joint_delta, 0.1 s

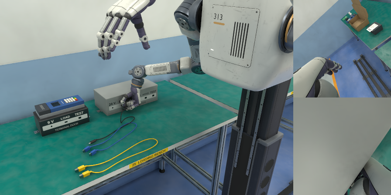R joints -41 18 53 89 60 -65 131, 158 -618 35, 84 -9 -54, -53 11 -84, 0, tips 12 35 106, 19 54 109, 6 45 63, -10 43 56, -22 42 51. L joints 116 14 -86 111 -99 95 -84, 449 -45 526, 0 0 -100, -100 0 0, 96, tips 15 12 123, 21 -106 124, 4 -106 125, -13 -107 122, -28 -104 102. Torso joints 860. Base. Camera 742 472 677, -51 -75 -43, -82 57 -1

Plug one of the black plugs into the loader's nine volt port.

R504508502487504501493500t504518489i504479484m500500500r500500500l501499501 L500498500498500500500500
